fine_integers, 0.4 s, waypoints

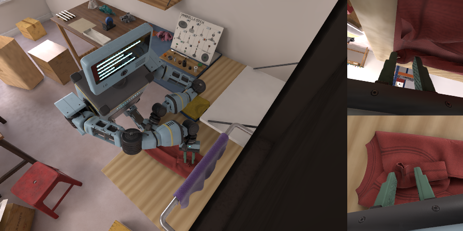R 595 29 824, 35 -42 -84, -82 -57 -5, 32. L 302 -44 811, 8 -76 -65, 99 15 -5, 28. Base. Camera 848 -311 1854, -42 40 -81, 73 68 -4
59538,2920,82429,24833,-13290,7788,3190,30249,-4416,81056,15477,18442,-7722,2832,0,0,0

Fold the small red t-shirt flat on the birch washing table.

58966,3409,84914,25366,-13781,7341,3266,29925,-2136,82796,15480,18451,-7727,2831,9,1,1
